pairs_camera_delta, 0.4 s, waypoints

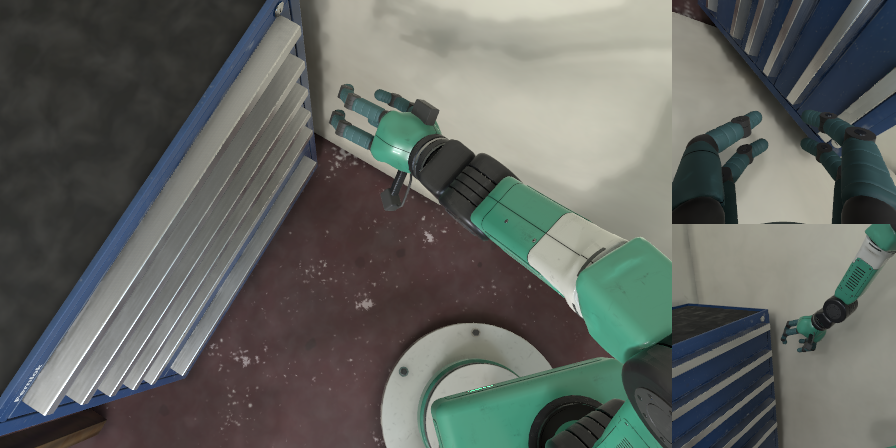R 35 -161 847, -50 -53 69, -81 0 -58, 43, tips 18 -32 146, 18 27 146, -18 27 146, -18 -27 146. Camera 964, 0 -17 -99

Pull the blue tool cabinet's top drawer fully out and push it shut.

position x=-42 y=-11 z=-14 rotation rx=-1.6 ry=-26.3 rz=+4.0 grip=+7 thumb thumb_x=+0 thumb_y=-1 thumb_z=+1 index index_x=+0 index_y=+5 index_z=+1 middle middle_x=+0 middle_y=+5 middle_z=+1 ring ring_x=+0 ring_y=-5 ring_z=+1
